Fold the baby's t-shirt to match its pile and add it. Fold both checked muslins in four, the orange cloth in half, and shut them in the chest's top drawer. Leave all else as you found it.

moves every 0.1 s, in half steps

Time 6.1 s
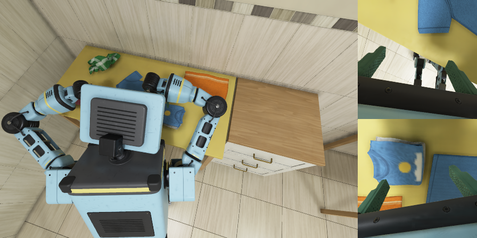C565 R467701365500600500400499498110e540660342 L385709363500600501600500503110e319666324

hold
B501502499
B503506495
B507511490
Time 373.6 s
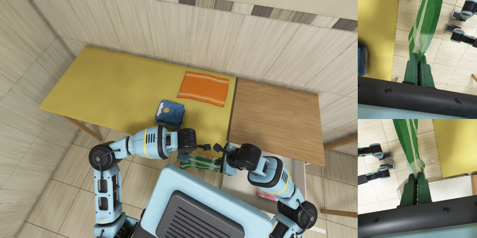C565 R545689283471596508527500596004e613675237 L508689294500600500473500404003e433651284

B500460500
B500461500
B500461500
B500461500
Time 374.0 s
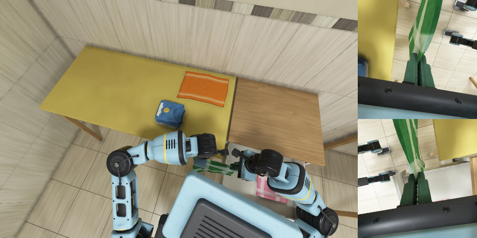C565 R562689278471596508527500596004e630675232 L525689289500600500473500404003e450651279

B500462500
B500462500
B500463500
B500465500
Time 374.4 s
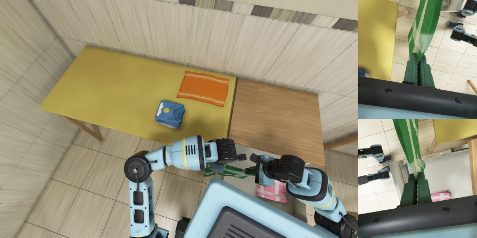C565 R578689274471595508527500596004e646675228 L541689284500600500473500404003e466651274

B500466500
B500467500
B500468500
B500470500
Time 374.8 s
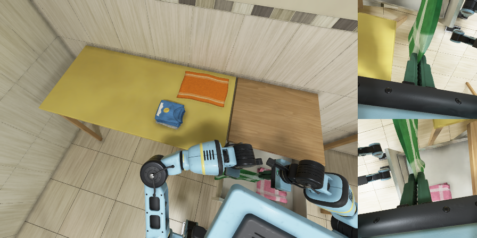C565 R592689269471595508527500596004e660675223 L555689280500600500473500404003e480651270

B500471500
B499473500
B499474500
B500476500
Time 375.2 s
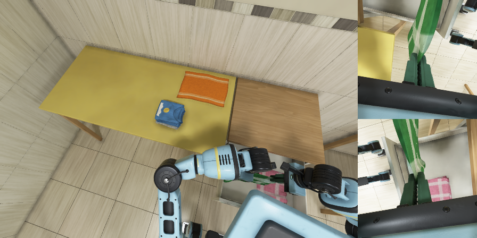C565 R604689266471595508527500596004e672675220 L567689276500600500473500404003e492651267

B500477500
B500479500
B500482500
B500484500
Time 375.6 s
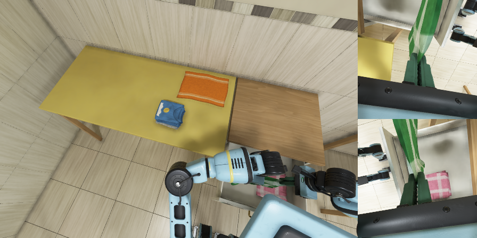C565 R613689263471595508527500596004e681675217 L576689274500600500473500404003e501651264

B500485500
B500487500
B500490500
B500492500
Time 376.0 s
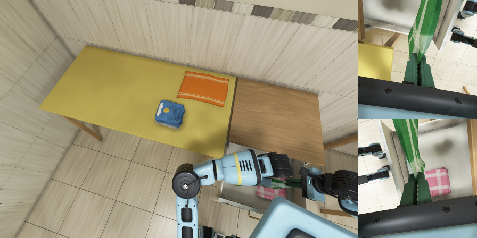C565 R618689262471595508527500596004e686675216 L582689272500600500473500404003e506651262

B500494500
B500496500
hold
hold
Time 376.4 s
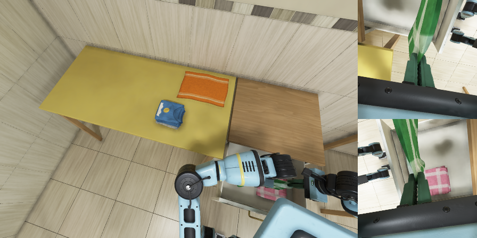C565 R620689261471595508527500596004e688675215 L583689272500600500473500404003e508651262

hold
hold
hold
hold
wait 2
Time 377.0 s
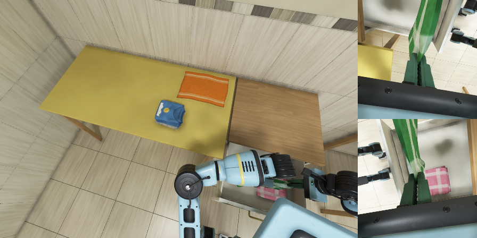C565 R620689261471595508527500596004e688675215 L583689272500600500473500404003e508651262

R500532493494500501500 L500532493494500501500
R499564483491498503500 L499564483491500503500
R499578483488498504500 L499576483488500504500
R499576483489498502500 L499574483488500504500e499534513
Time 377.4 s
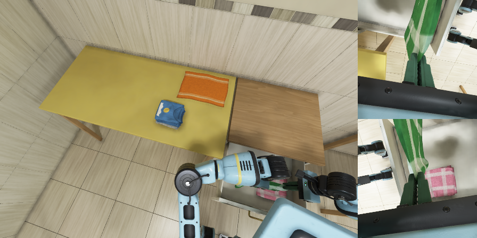C565 R620700259470595502527506596004e690682214 L583700269498600494473494404003e508657265

R499574483489498502500 L498574482488500504500e500532512
R499574483488498504500 L496572483488500504500e501536513
R500576486488498504500 L497572486486500503500e501538513
R499576487489498502500 L499574487486500503500
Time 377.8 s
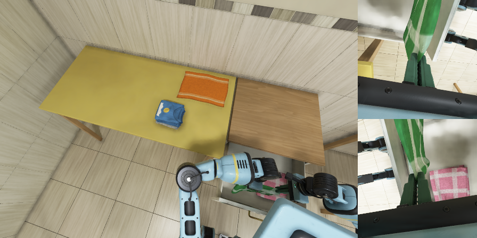C565 R619717255467594493525515596004e693691212 L583717266496599485473484405003e508664267

R499574487489498502500 L497576486488500504500
R499574487486498503500 L497574486488500504500
R498576489485498505500 L496572488486500503500
R498576489485498505500 L497572491485500505500
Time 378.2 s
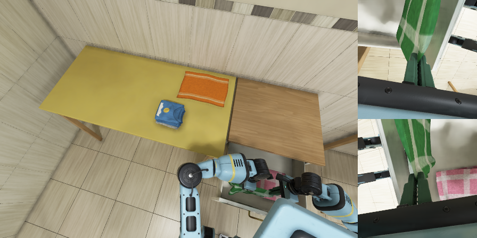C565 R619734253465592484523525594004e693701211 L582733263493597475473474407003e509675270

R498574489485498505500 L497574491485500505500e508542505
R497574491485498505500 L498574489485500505500e514542504
R498576492485496505500 L497572491485500505500e512546503
R498570492488496504500 L497568493486500503500e513546501
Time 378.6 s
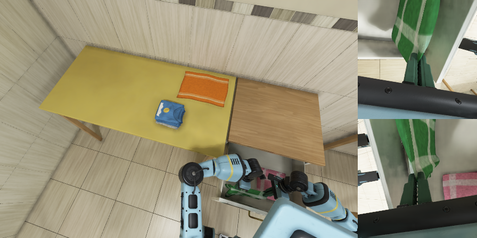C565 R618750251462588473520537591004e691710210 L581750261489593464474463411003e512685271

R499542494492498502500 L499542494492500502500
L499514497
hold
R500500500
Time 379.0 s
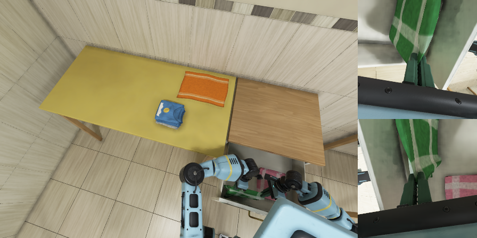C565 R618756250462587469519540590004e690713210 L581755261489591461474460412003e513689271

hold
hold
L499500502
hold
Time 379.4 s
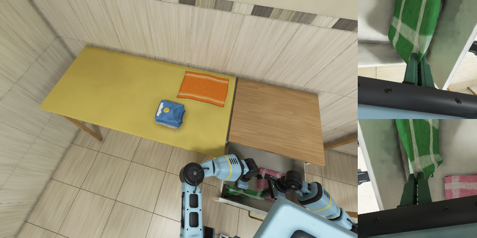C565 R618756250462587469519540590004e690713210 L581755261489591461474460412003e513689271

L499500502
hold
hold
hold
hold
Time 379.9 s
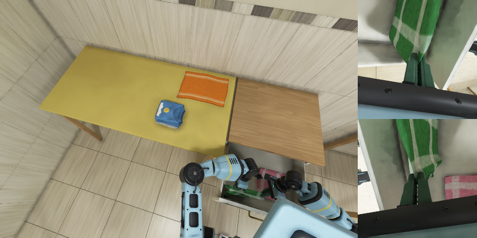C565 R618756250462587469519540590004e690713210 L581755261489591461474460412003e513689271

hold
hold
R504514512 L504512512499500502500
R510526525 L507526526
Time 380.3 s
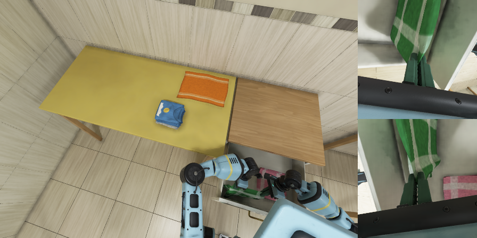C565 R618758252462587469519540590004e690713210 L582757263488591461475459412003e514689271

R511532531 L508532532501500503500
R510528533 L510530533
R509526534504500498500 L510526533505502503500
R512524536507502497500 L510524535508502505500
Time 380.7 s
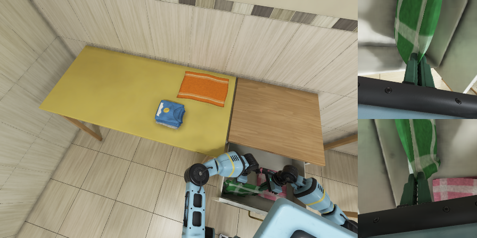C565 R621764259462588471520539590004e686715212 L584763270486592463475461412003e519693270

R512522536508502498500 L511524538510502507500
R513522539508502498500 L513524539511502505500
R513522539512502496500 L513524539516502505500e529498495
R511524538515502495500 L511524538518502505500e531496496
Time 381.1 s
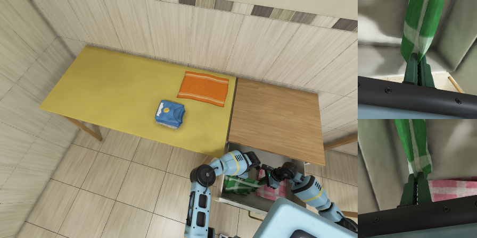C565 R623769268464591478522531592004e684716214 L587768279482594473475469408003e526695270

R511524538519502496500 L511524538521502504500e527500496
R511526538519502496500 L511528538521502504500e528502494
R511528538519502496500 L511530538521502504500
R511530538519504496500 L512528536521502504500
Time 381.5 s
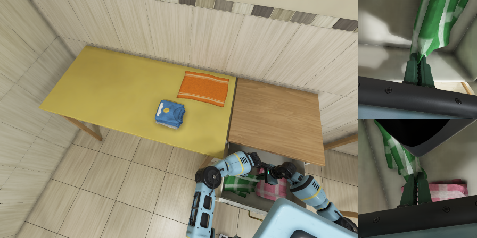C565 R626775276466594492524517595004e683717214 L589774288478597488475482405003e532695268

R510530535519504496500 L510530533521502504500
R510530533519502496500 L510532533522504502500
R510532533518502498500 L510534533521504501500
R509534530517504496500 L509534530519502500500
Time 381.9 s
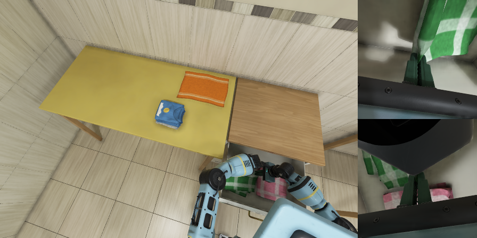C565 R628782284468595505527504596004e682720214 L591781295476597503473496404003e538698267

R509534530517504496500 L509536530518502502500
R508532532518502498500 L508534532518502502500
R511532531517502496500 L509534530519502500500
R511532531515502495500 L509534530517502499500
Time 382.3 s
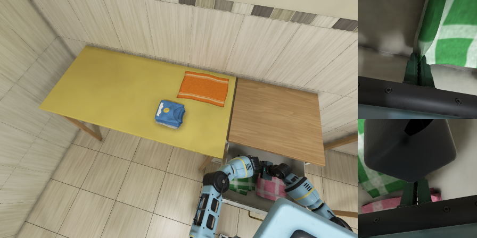C565 R630789291471594517529492595004e680723213 L593789301475596516471509405003e543703264

R509532530514502497500 L509534530513502499500
R509534530513502499500 L508534532513502499500
R509534530514502497500 L508534532514502500500
R509528530514502497500 L508530529514502500500
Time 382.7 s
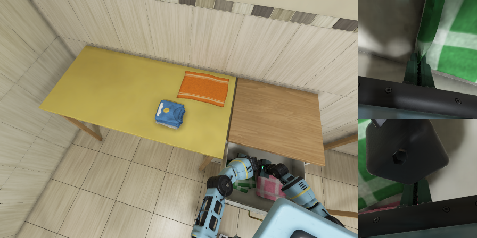C565 R631797297472592526530482594004e676726214 L595796308476594525470518406003e548710260

R505516518508502498500 L504518517
R503506507 L501506506503500499500
hold
hold
R501500506504502498512 L498502499
